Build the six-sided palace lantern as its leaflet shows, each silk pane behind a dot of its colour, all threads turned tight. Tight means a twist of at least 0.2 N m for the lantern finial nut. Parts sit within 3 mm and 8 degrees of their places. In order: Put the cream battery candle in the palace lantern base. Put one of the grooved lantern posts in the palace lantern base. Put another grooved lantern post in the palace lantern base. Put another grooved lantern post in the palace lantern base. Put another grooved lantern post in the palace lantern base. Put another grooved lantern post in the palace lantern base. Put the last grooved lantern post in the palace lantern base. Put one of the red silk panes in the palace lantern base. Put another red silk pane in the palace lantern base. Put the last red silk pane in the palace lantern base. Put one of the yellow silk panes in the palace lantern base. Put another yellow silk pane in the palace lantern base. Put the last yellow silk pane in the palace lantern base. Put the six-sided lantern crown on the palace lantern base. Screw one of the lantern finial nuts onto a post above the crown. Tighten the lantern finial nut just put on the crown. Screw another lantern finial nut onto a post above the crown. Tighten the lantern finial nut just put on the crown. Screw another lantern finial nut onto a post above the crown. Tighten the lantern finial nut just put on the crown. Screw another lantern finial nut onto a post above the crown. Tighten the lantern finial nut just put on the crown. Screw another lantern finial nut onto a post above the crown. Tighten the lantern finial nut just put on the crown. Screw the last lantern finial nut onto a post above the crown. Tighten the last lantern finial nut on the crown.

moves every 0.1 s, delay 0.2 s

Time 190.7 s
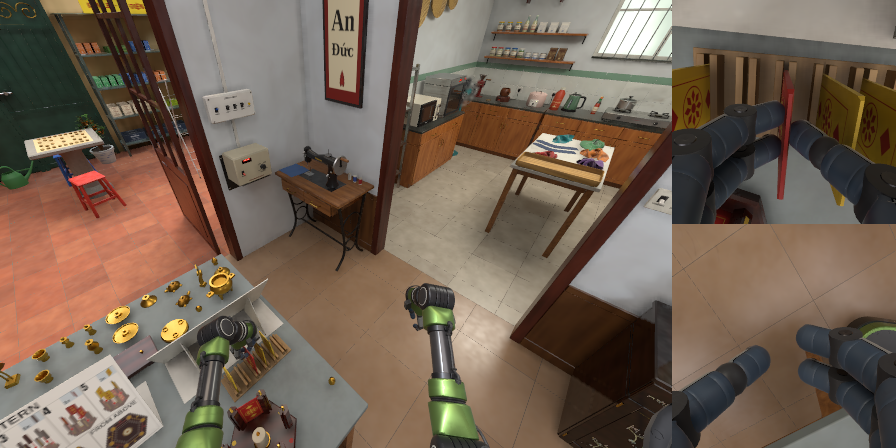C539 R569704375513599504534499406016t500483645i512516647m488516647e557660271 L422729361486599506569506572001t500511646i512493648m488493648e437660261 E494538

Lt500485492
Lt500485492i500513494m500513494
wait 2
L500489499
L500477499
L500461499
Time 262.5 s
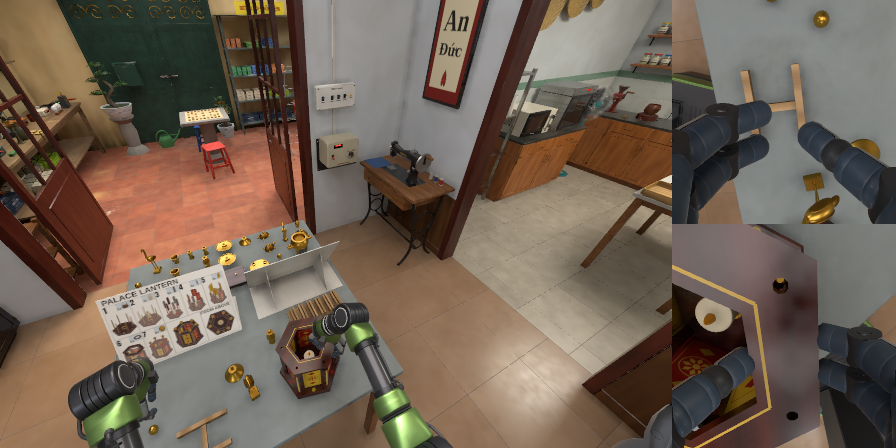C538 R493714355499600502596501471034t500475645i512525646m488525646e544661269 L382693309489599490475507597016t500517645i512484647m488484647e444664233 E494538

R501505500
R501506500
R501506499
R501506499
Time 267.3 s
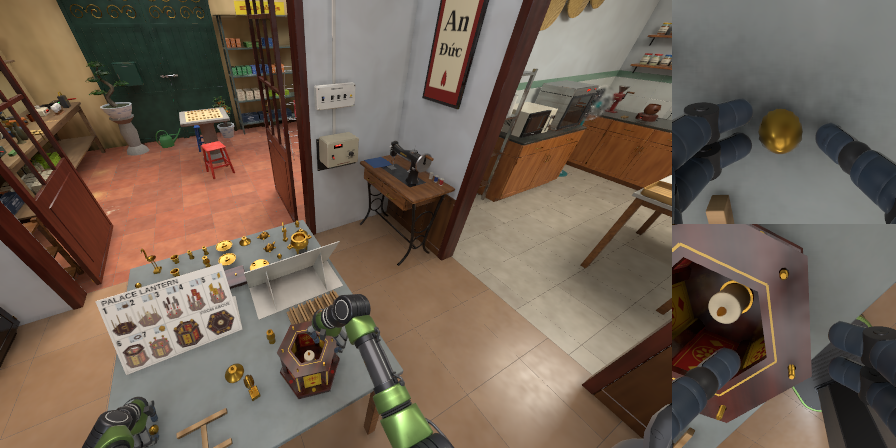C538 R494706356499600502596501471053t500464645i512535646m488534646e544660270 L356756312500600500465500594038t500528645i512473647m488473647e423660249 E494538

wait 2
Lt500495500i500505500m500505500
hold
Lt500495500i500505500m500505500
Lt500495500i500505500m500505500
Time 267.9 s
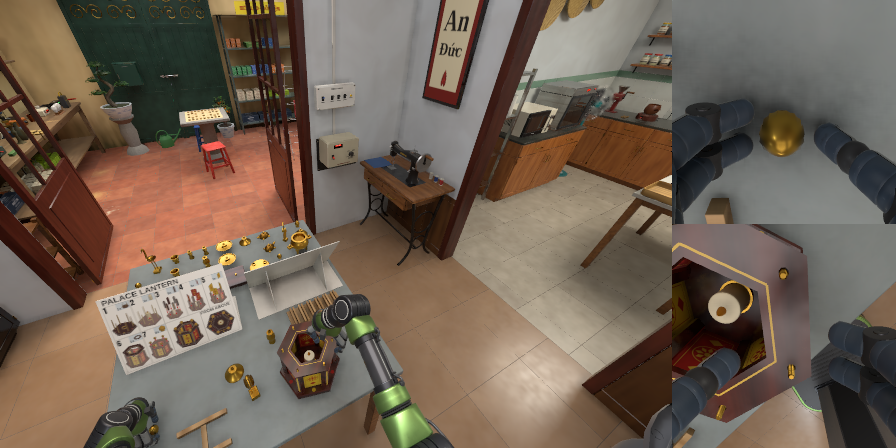C538 R494706356499600502596501471053t500464645i512535646m488534646e544660270 L356757312500600500465500594033t500526645i512475647m488475647e423660249 E494538

Lt500495500i500505500m500505500
Lt500495500i500505500m500505500
Lt500495500i500505500m500505500
Lt500501500i500501500m500505500
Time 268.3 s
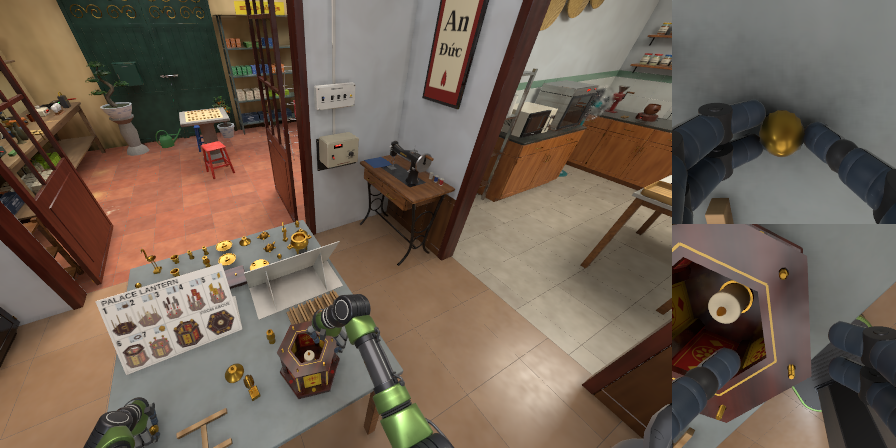C538 R494706356499600502596501471053t500464645i512535646m488534646e544660270 L356756312500600500465500594021t500520645i512481647m488481647e423660249 E494538

Lt500499500i500501500m500501500
Lt500495498i500504498m500503498
Lt500491497i500506498m500504498
Lt500493497i500505498
Lt500494498
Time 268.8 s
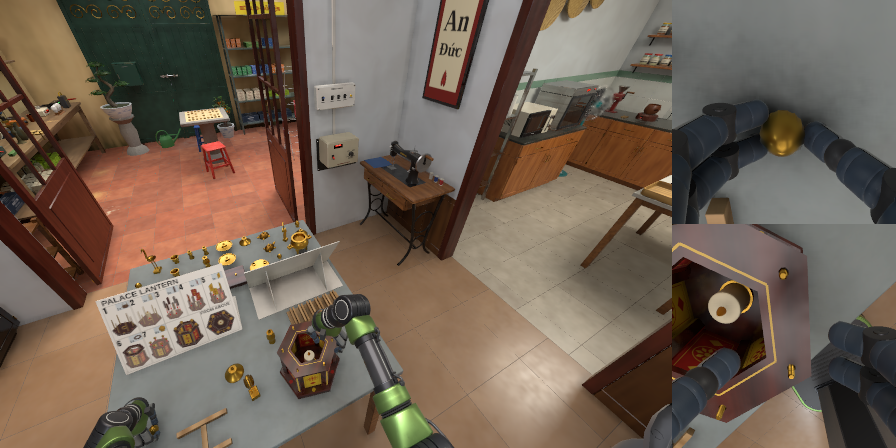C538 R494706356499600502596501471053t500464645i512535646m488534646e544660270 L356757312500600500465500594018t500518645i512483647m488484647e423660249 E494538

hold
hold
hold
R511493493501497499500 L501488499
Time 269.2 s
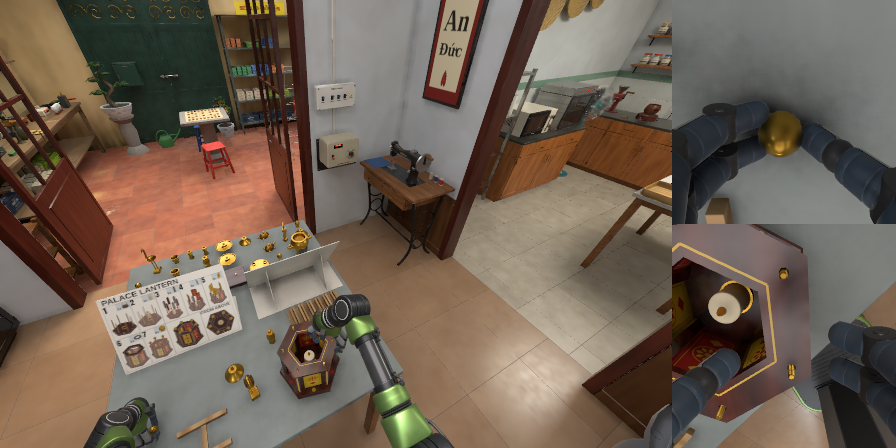C538 R494706356499600502596501471053t500464645i512535646m488534646e544660270 L356757312500600500465500594017t500518645i512483647m488484647e423660249 E494538

R522486485503493499500 L501477499
R537476474505488499500 L501461499
R547469467507485499500 L502450499
R552464463508483498500 L505441501500501500500
R552465464508483498500 L510437504500503499500t500493498i500506498m500505498
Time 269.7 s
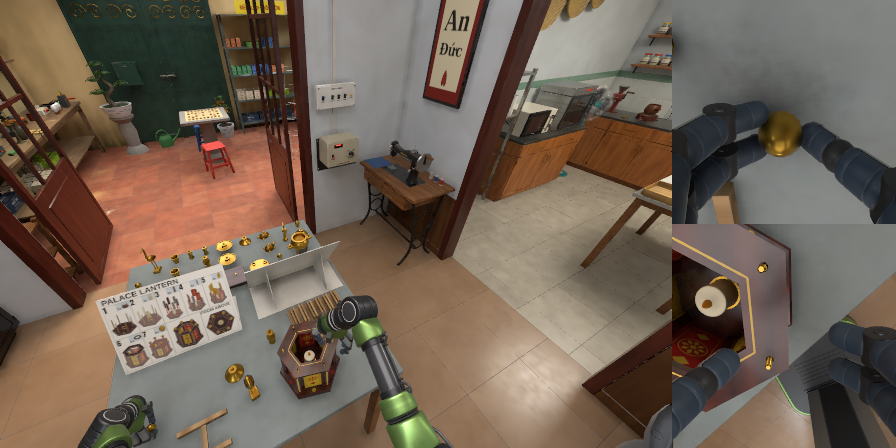C539 R500702352500600505598501478053t500464645i512535646m488534646e547662265 L356750312500600500465500594017t500518645i512483647m488484647e426661246 E494538

R543471470506486498500 L523441511500507499500i500507498m500506498
R531480478505490498500 L538448517499510499500t500492498m500507498
R518489487 L552458523499514499500
L559466526499516499500t500492497
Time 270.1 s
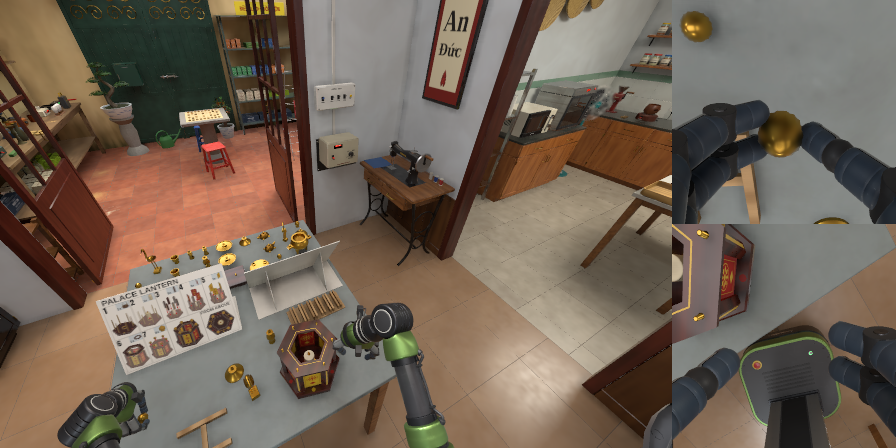C538 R516690341499599515600501497053t500464645i512535646m488534646e552664253 L359730314500600500468500595017t500517645i512483646m488484646e431663244 E494538

R503498498 L564471527500517498500
L566475528500517498500
R501499499 L567477528500517498500
L567479528500518499500
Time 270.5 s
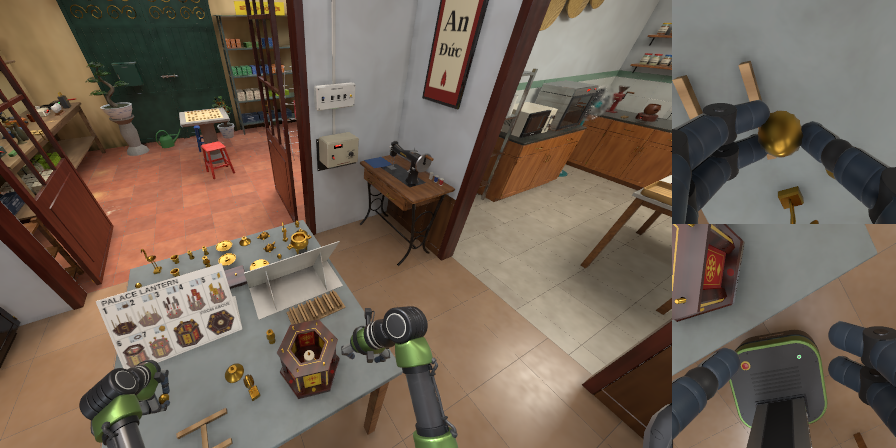C538 R521687337500599517600500502053t500464645i512535646m488534646e553664249 L380715324501600499488501599017t500517645i512483647m488484647e438664240 E494538

L568481527500518499500
L569482527500518499500
L570484527500518498500
L570485527500518498500
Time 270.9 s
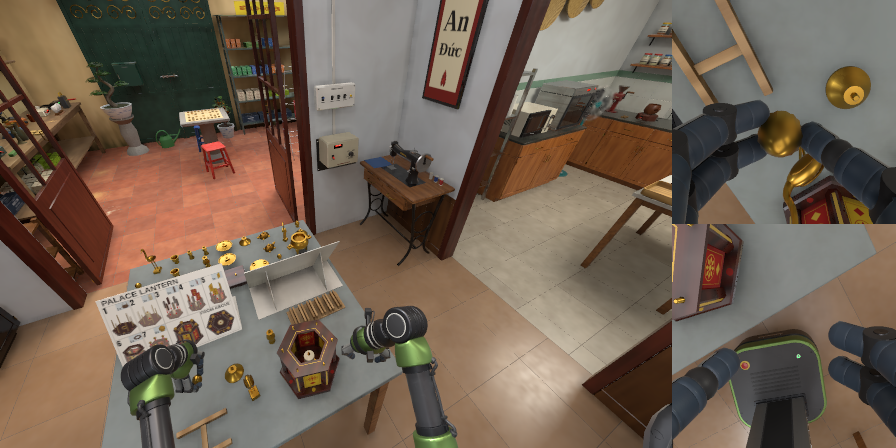C538 R521687337500599517600500502053t500464645i512535646m488534646e553664249 L404708333501600498509502600017t500517645i512483647m488484647e441664241 E494538

L570489525500517499500
L571492524501517499500
L572494524501517499500
L573496523501517499500
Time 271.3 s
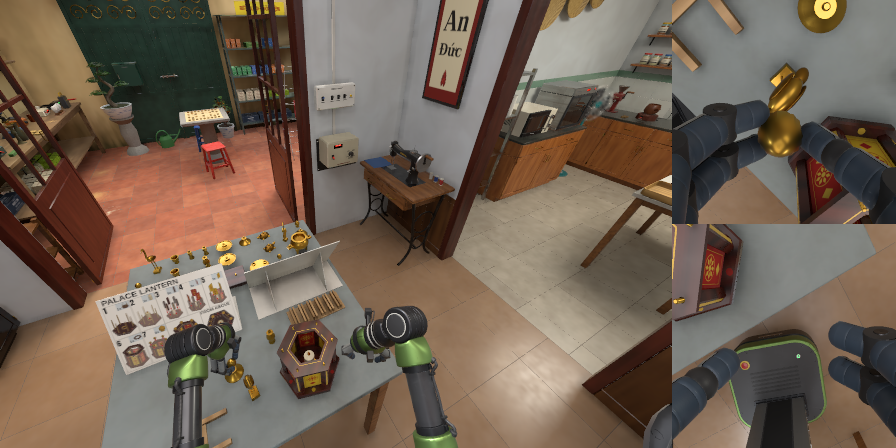C538 R521687337500599517600500502053t500464645i512535646m488534646e553664249 L424704342501600498527502596017t500517645i512483647m488484647e441664244 E494538

L573498522501517499500
L573500521501517499500
L573500521501517499500
L573500521501517499500
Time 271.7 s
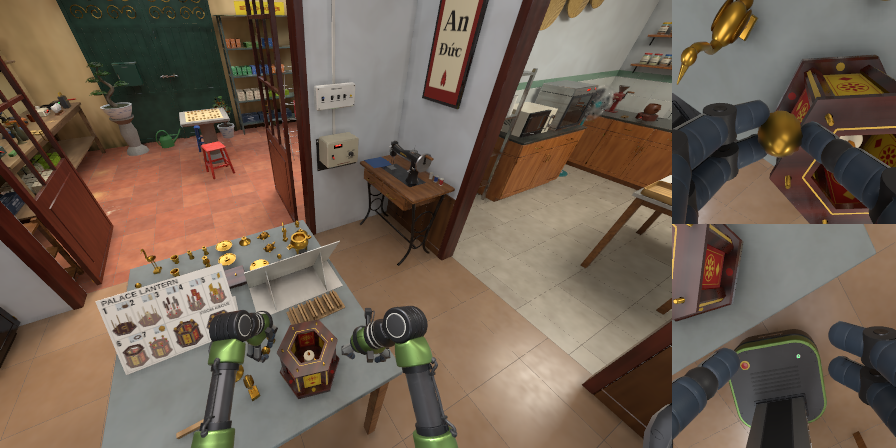C538 R521687337500599517600500502053t500464645i512535646m488534646e553664249 L452702351501600498548501588017t500517645i512483647m488484647e445662252 E494538

L573500520501516500500
L573501520501516500500
L569504518501515500500
L562507516502514499500
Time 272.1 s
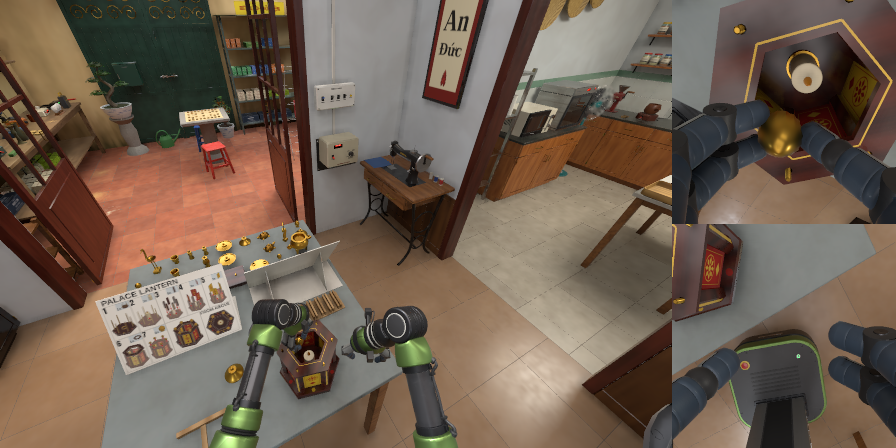C538 R521687337500599517600500502053t500464645i512535646m488534646e553664249 L474703357500600498563501578017t500517645i512483647m488484647e449660260 E494538

L544514511502509499500
L524519505501505499500
L508516501
hold
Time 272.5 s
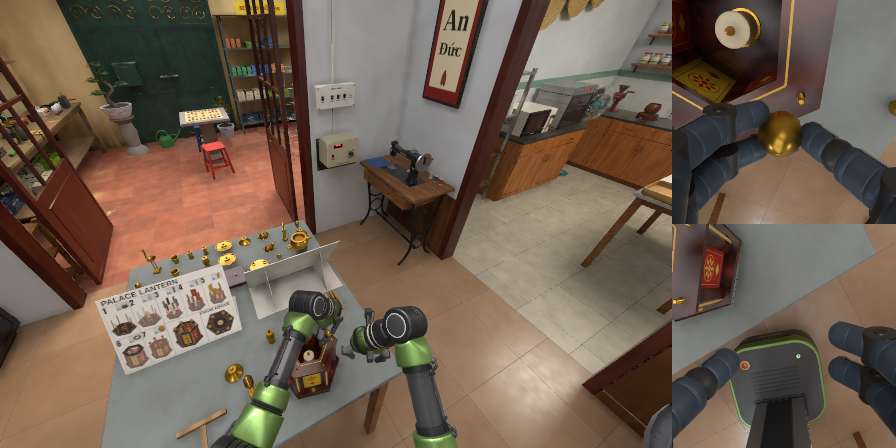C539 R521687337500599517600500502053t500464645i512535646m488534646e553664249 L496705363500600500575501566017t500517645i512483647m488484647e456656269 E494538

hold
L499500499501500500500
hold
L500499499
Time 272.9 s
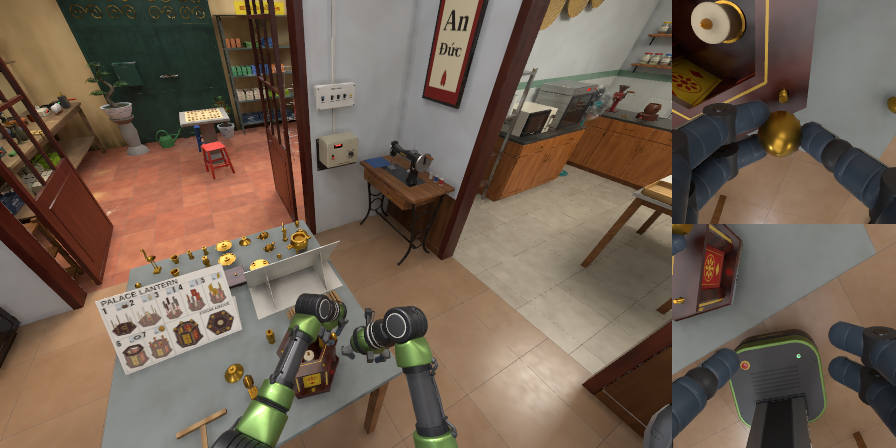C538 R521687337500599517600500502053t500464645i512535646m488534646e553664249 L499709364500600500576500565017t500517645i512483647m488484647e457655271 E494538

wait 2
R499499499
R498499499
hold
L499499499
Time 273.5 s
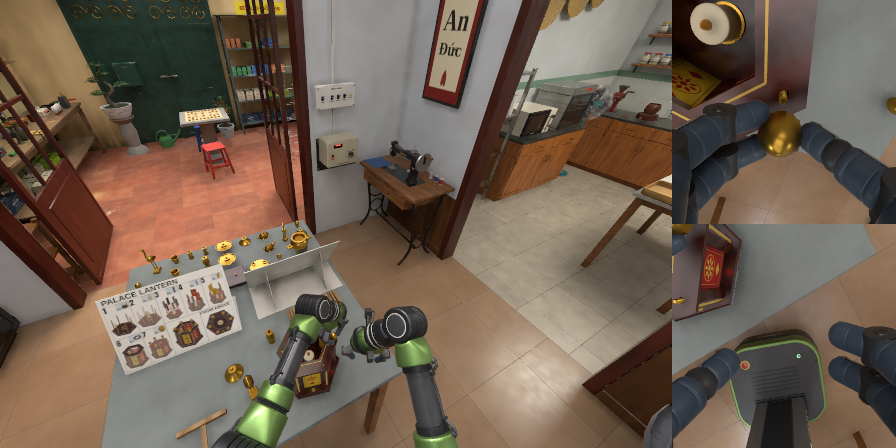C538 R521687337500599517600500502053t500464645i512535646m488534646e553664249 L498709364500600500576500565017t500517645i512483647m488484647e457656270 E494538

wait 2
L499499499
L498501500
L497502502
L497503503
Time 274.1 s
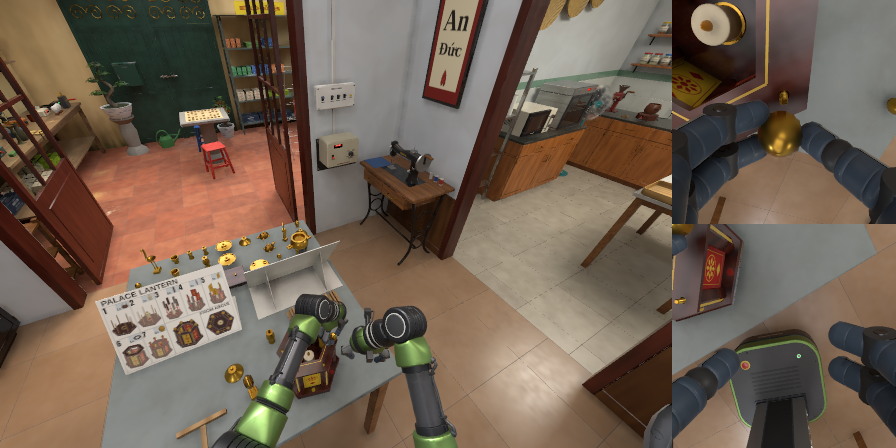C538 R520687337500599517600500502053t500464645i512535646m488534646e553664249 L498709364500600500576500565017t500517645i512483647m488484647e457656270 E494538

L497502503
L497503502
L497504501
L498505500
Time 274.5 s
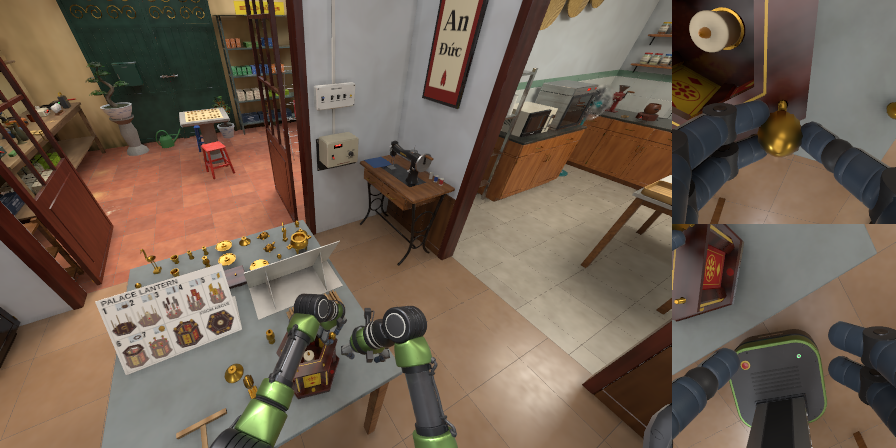C539 R520687337500599517600500502053t500464645i512535646m488534646e553664249 L497711365500600500576500565017t500517645i512483647m488484647e457655271 E494538

L499505500
L500505499t500493498i500508497m500507497
L500505499
L500505499
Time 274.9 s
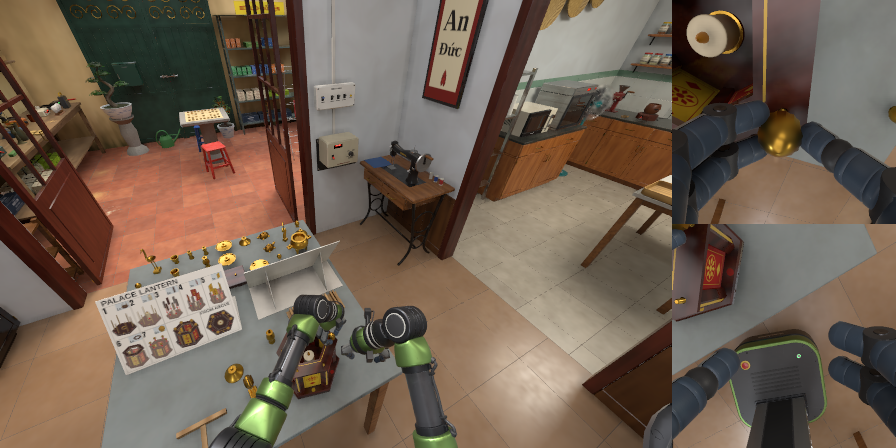C538 R520687337500599517600500502053t500464645i512535646m488534646e553664249 L497713366500600500576500565017t500517645i512483647m488484647e457655272 E494538

L499505499
L499505499
L499504499
hold
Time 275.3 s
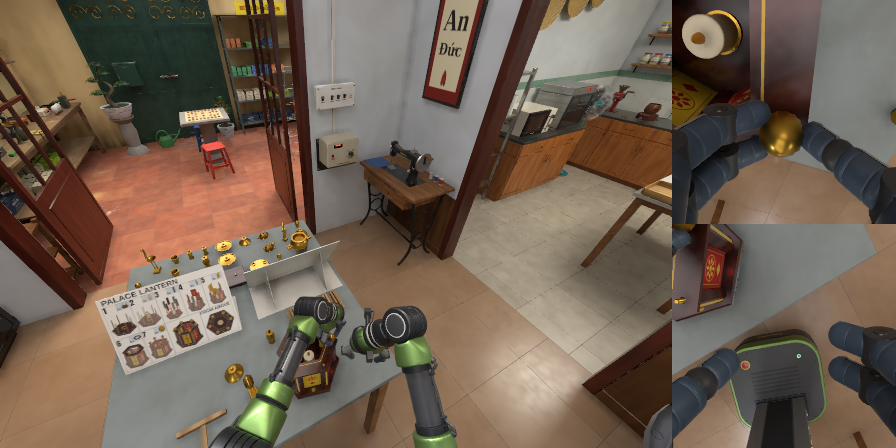C538 R520687337500599517600500502053t500464645i512535646m488534646e553664249 L497715366500600500576500565017t500518645i512483646m488484646e457655272 E494538

hold
hold
L500499499499512501500
L500499499498525503500
L501499499497543506500
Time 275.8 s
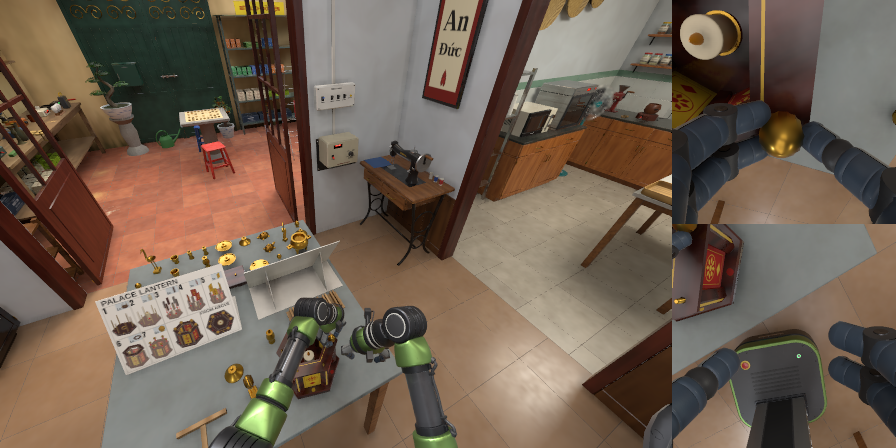C538 R520687337500599517600500502053t500464645i512535646m488534646e553664249 L497716366500600500576500565017t500518645i512484646m488484646e457655272 E494538

L501499498497556509500
L501499498498565511500
L501499497500569511500
L500499497501569509500
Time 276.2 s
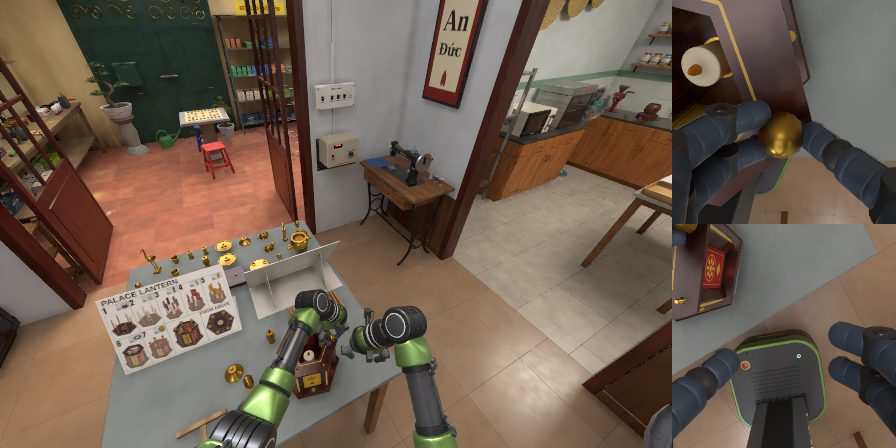C538 R520687337500599517600500502053t500464645i512535646m488534646e553664249 L497716366491600499598509518017t500518645i512484646m488485646e460649282 E494538

L499498497502569507500
L498498497502569505500i500506498m500506498
L497498497502569502500
L497498498501569501500
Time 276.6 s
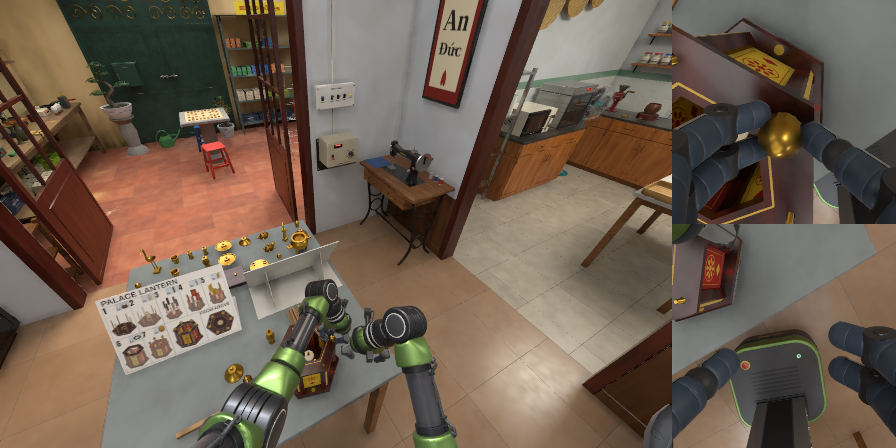C539 R520687337500599517600500502053t500464645i512535646m488534646e553664249 L497716365485598510584519449017t500518645i512484646m488484646e463644287 E494538

L497498499500569501500
L497499500500569501500
L497499500500569501500
L497498501501569501500
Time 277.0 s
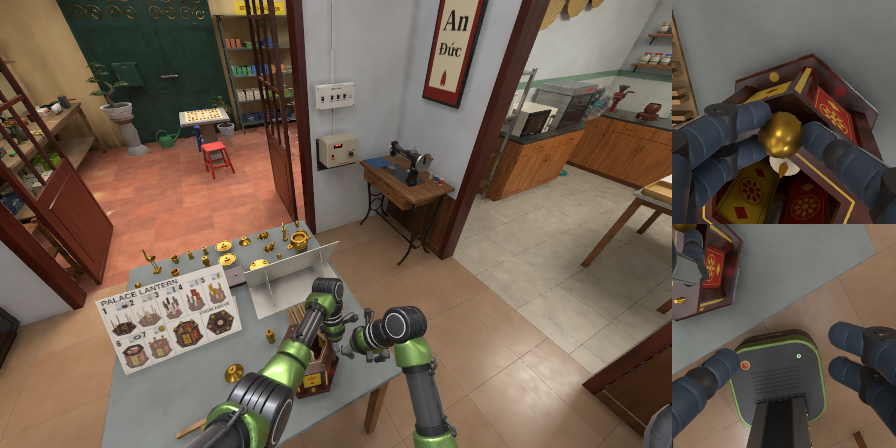C538 R520687337500599517600500502053t500464645i512535646m488534646e553664249 L496716365499598521509521403017t500518645i512484646m488484646e466641291 E494538

L497498501501569501500
L498499502501569501500
L498499502501570501500
L499498502502570501500
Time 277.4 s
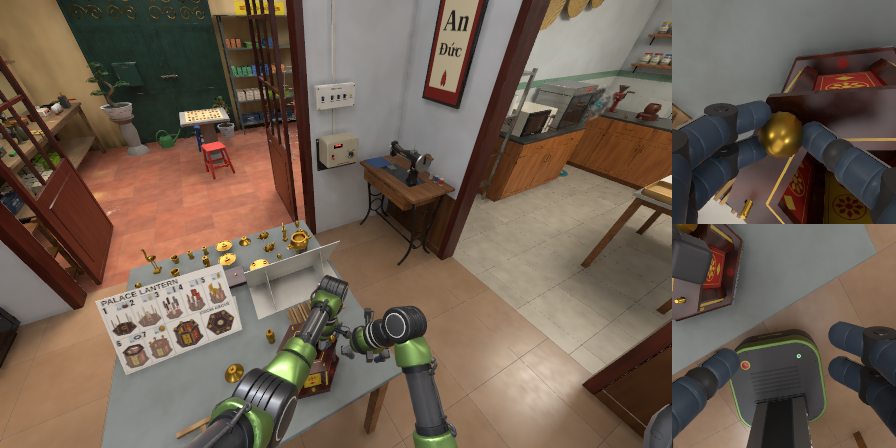C538 R520687337500599517600500502053t500464645i512535646m488534646e553664249 L496716365515598515434521428017t500518645i512484646m488484646e468640291 E494538

L500498502502570500500
L500498502502569500500
L501499502502569500500
L502499502502569500500
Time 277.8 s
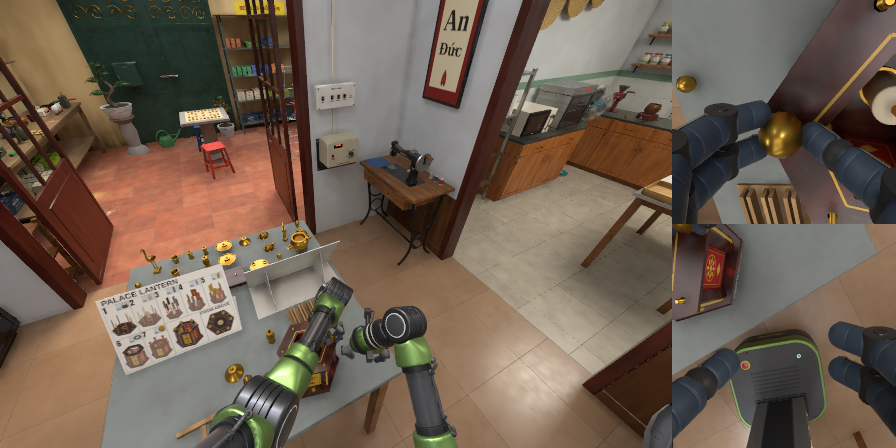C539 R520687337500599517600500502053t500464645i512535646m488534646e553664249 L496716365522598501403522490017t500518645i512484646m488484646e468643288 E494538

L502499501502570500500
L503498501502570500500
L503499500502569499500
L503499500502569499500
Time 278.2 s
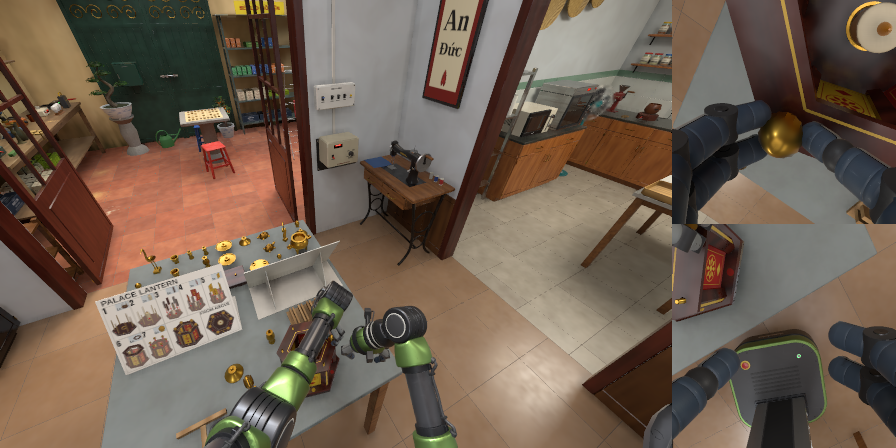C539 R520687337500599517600500502053t500464645i512535646m488534646e553664249 L496716366514598483435522573017t500518645i512484646m488484646e466647283 E494538

L503499499502565499500
L502498500502546499500
L501498499501524499500
hold
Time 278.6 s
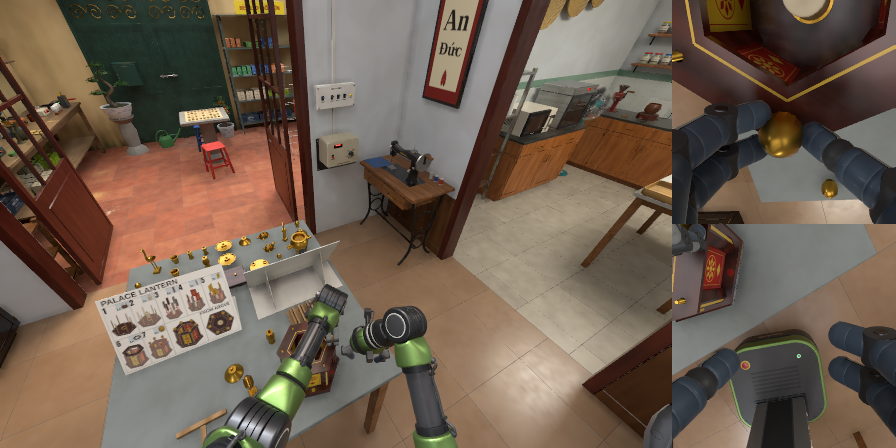C539 R520687337500599517600500502053t500464645i512535646m488534646e553664249 L497716366498598479507521597017t500518645i512484646m488484646e464649280 E494538

hold
hold
L500498499500498499500t500494498i500504499m500505498
L500496499500494500500t500498499i500501499m500502499
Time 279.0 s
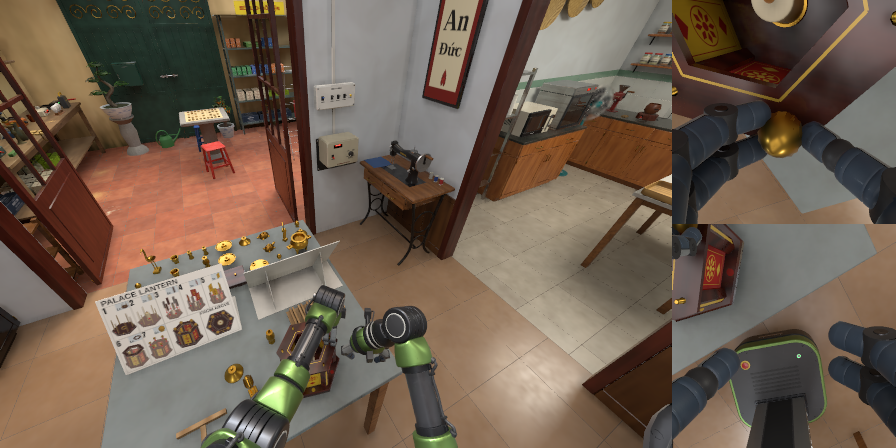C539 R520687337500599517600500502053t500464645i512535646m488534646e553664249 L497716366496598480519521596017t500518645i512484646m488484646e463649280 E494538

L499496499500485500500t500501500i500499500m500499500
L499497499500473500500t500502500i500498500m500498500
L498498499499456500500t500503500i500497500m500497500
L497499498499442500500t500504500i500496500m500496500
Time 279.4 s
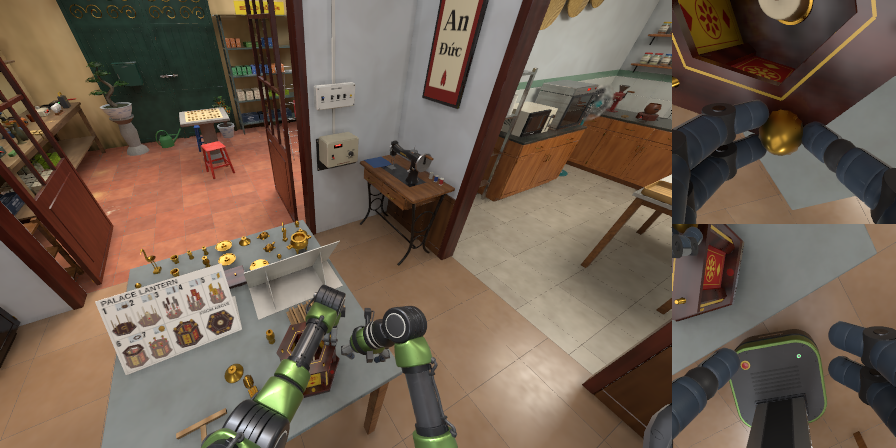C539 R520687337500599517600500502053t500464645i512535646m488534646e553664249 L497715366498598479509521597020t500519645i512482647m488483647e464649280 E494538

L496499498500432500500t500505500i500496500m500495500
L497500498500428501500t500503500
L497500498500427501500t500501500m500498500
L498499497500428501500
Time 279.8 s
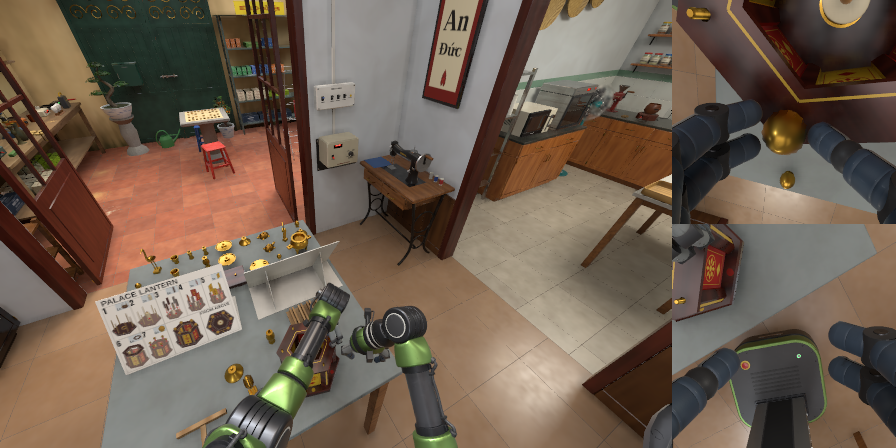C539 R520687337500599517600500502053t500464645i512535646m488534646e553664249 L496715366513598482445522581029t500524646i512478647m488478647e465648282 E494538

L499499497500428501500
L499499496499428501500
L500499497499428500500
L500499496499428500500
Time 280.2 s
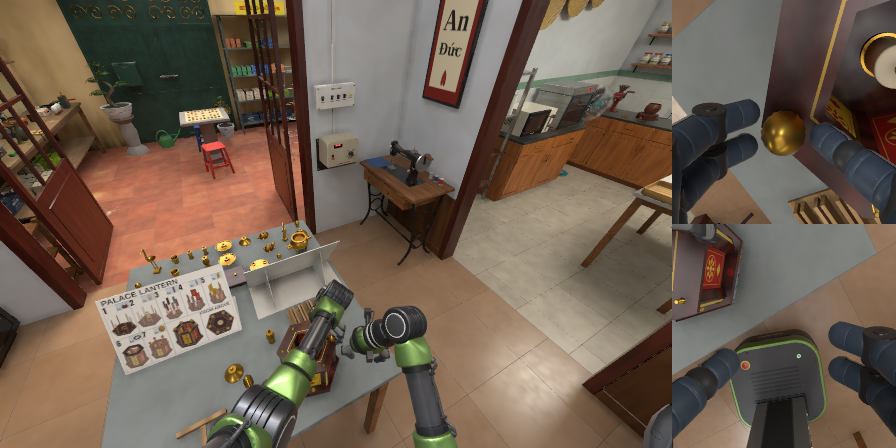C539 R520687337500599517600500502053t500464645i512535646m488534646e553664249 L496715365522598501402522498030t500524646i512477647m488477647e467644287 E494538

L500499497499427500500
L500499497499427500500
L501499498499428500500
L502498498499428500500
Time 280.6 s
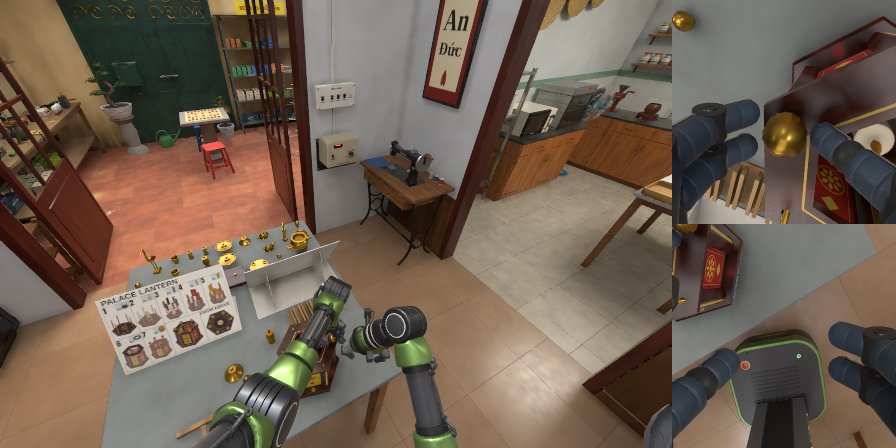C539 R520687337500599517600500502053t500464645i512535646m488534646e553664249 L496715365515598515431522431030t500524646i512477647m488477647e468641289 E494538

L502499498499428500500
L501499499499427500500
L501499499499427499500
L501499500500427499500
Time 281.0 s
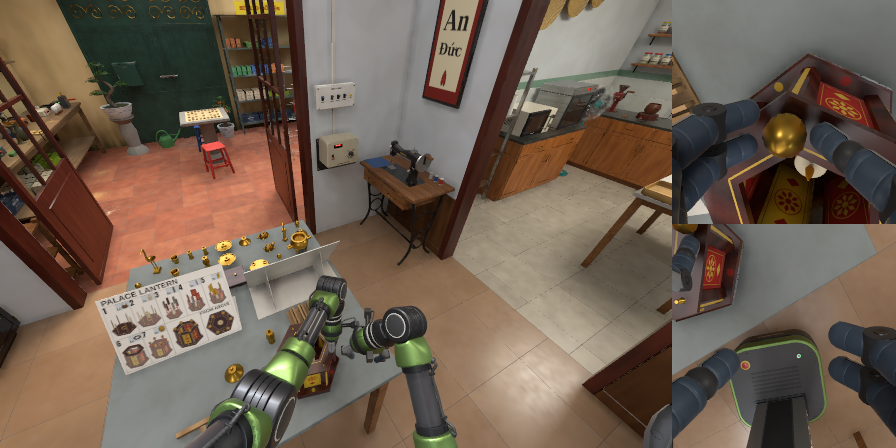C539 R520687337500599517600500502053t500464645i512535646m488534646e553664249 L497715365498598521508521403030t500524646i512477647m488477647e466641291 E494538

L501499500500428499500
L500499500500428499500
L500499501500428499500
L499499501500428499500
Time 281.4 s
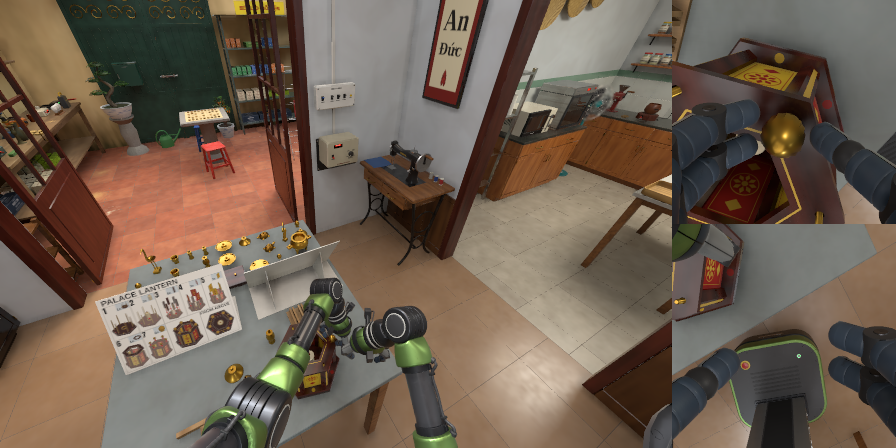C539 R520687337500599517600500502053t500464645i512535646m488534646e553664249 L497715365482598512580521444030t500524646i512477647m488477647e464643288 E494538

L499499501500428500500
L498499501500428500500
L498499501500427500500
L499499501501431499500
